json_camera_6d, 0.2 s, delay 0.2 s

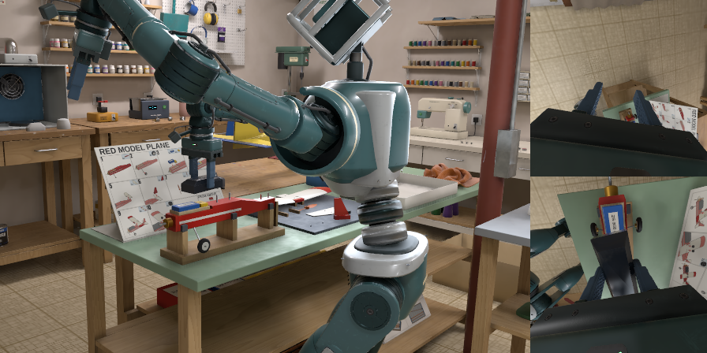R -172 15 1534, 0 98 21, -80 -13 59, 49. L -380 -174 1110, -36 89 26, -33 -39 86, 56. Base. Camera 517, 2 -98 -19
{"right": {"position": [-0.172, 0.015, 1.534], "rotation": [-0.603, 0.165, -0.781, -0.798, -0.127, 0.589], "gripper": 0.049}, "left": {"position": [-0.380, -0.174, 1.110], "rotation": [-0.872, -0.224, -0.436, -0.330, -0.389, 0.860], "gripper": 0.056}, "base": [0.000, 0.000, 0.000]}

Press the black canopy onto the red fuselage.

{"right": {"position": [-0.203, 0.042, 1.506], "rotation": [-0.696, 0.133, -0.705, -0.718, -0.151, 0.680], "gripper": 0.039}, "left": {"position": [-0.380, -0.174, 1.110], "rotation": [-0.872, -0.224, -0.436, -0.330, -0.389, 0.860], "gripper": 0.056}, "base": [0.000, 0.000, 0.000]}
